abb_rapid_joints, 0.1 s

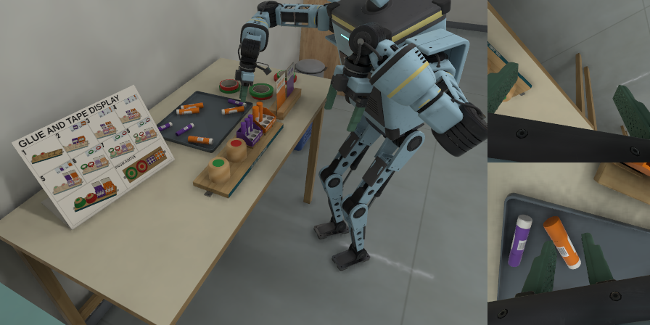R joints 105 53 -94 113 74 -74 75, 489 -233 79, 21 7 -97, 20 97 12, 30. L joints 103 67 -47 123 97 -115 55, 394 341 306, 20 1 -98, 0 100 1, 110. Torso joints 456. Base. Camera 893 1046 833, -23 -74 -64, -95 32 -3
T_ROB_R: MoveAbsJ [104.6,53.0,-93.7,113.2,74.4,-74.1,74.7], vmax, fine, tool0;
T_ROB_R: g_MoveTo 30.4;
T_ROB_L: MoveAbsJ [102.5,66.6,-47.2,122.9,97.1,-115.5,54.7], vmax, fine, tool0;
T_ROB_L: g_MoveTo 110.0;
Set_torso [456.3];
Set_base [0.0,0.0,0.0];

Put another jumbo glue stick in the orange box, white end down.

T_ROB_R: MoveAbsJ [105.1,52.2,-95.5,113.4,71.1,-76.1,70.1], vmax, fine, tool0;
T_ROB_L: MoveAbsJ [102.5,66.6,-47.1,122.9,97.1,-115.4,54.7], vmax, fine, tool0;
Set_base [0.0,0.1,0.0];
